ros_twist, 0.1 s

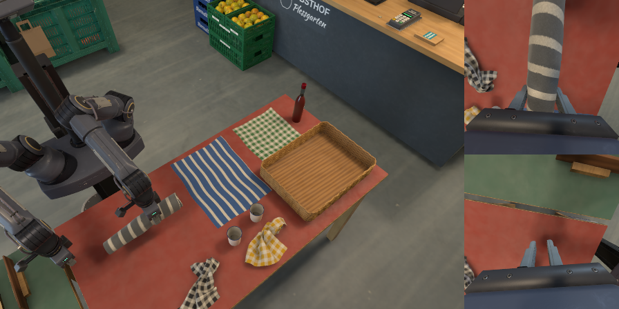R 508 -237 171, 0 0 -100, -97 -25 0, 22. L 547 68 178, 0 0 -100, -100 2 0, 53. Base. Camera 1118 0 1216, -47 36 -80, 62 78 -1

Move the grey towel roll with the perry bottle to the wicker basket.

right_twist: {linear: {x: -0.001, y: 0.011, z: 0.003}, angular: {x: 0.00, y: 0.00, z: 0.00}}
right_gripper: {position: 0.022}
left_twist: {linear: {x: -0.001, y: 0.011, z: 0.000}, angular: {x: 0.00, y: 0.00, z: 0.00}}
left_gripper: {position: 0.043}
cmd_vel: {linear: {x: 0.009, y: 0.078}, angular: {z: 0.00}}
